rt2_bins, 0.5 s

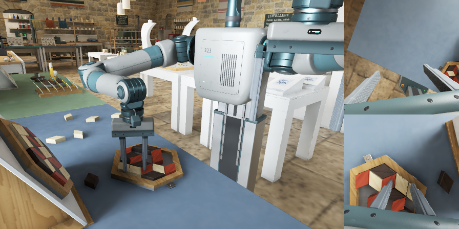R 537 -50 41, 0 0 -100, 75 -66 0, 53. L 506 381 315, 0 0 -100, 40 -92 0, 128. Base. Camera 956 476 458, -71 -62 -33, -66 75 2

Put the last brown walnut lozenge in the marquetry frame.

0 159 109 154 128 128 121 150 128 128 128 128 128 128 0 128 128 128
